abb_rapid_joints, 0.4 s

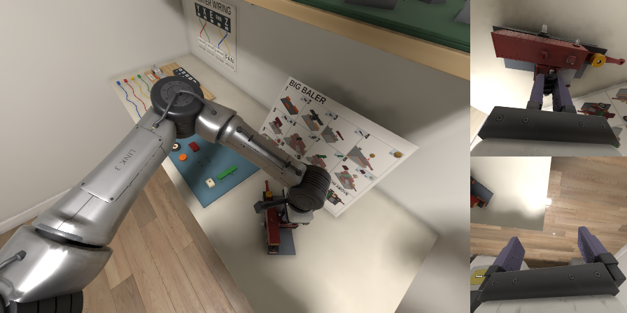R joints 143 72 -114 134 119 -99 61, 317 -317 318, 0 0 -100, 0 -100 0, 94. L joints 98 16 -109 105 93 -72 -150, 451 2 85, -1 1 -100, 84 54 0, 18. Torso joints 424. Base. Head 34 54. Camera 221 41 604, 49 33 -81, 55 -83 0
T_ROB_R: MoveAbsJ [142.8,72.2,-114.2,133.8,119.2,-98.6,60.5], vmax, fine, tool0;
T_ROB_R: g_MoveTo 94.0;
T_ROB_L: MoveAbsJ [97.6,15.8,-109.4,104.8,93.3,-72.0,-150.0], vmax, fine, tool0;
T_ROB_L: g_MoveTo 18.4;
Set_torso [423.9];
Set_base [0.0,0.0,0.0];
Set_head [33.6,53.9];

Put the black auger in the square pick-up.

T_ROB_L: MoveAbsJ [96.3,15.6,-110.1,104.3,91.9,-71.3,-150.0], vmax, fine, tool0;
T_ROB_L: g_MoveTo 0.0;
Set_base [0.0,-0.1,0.0];
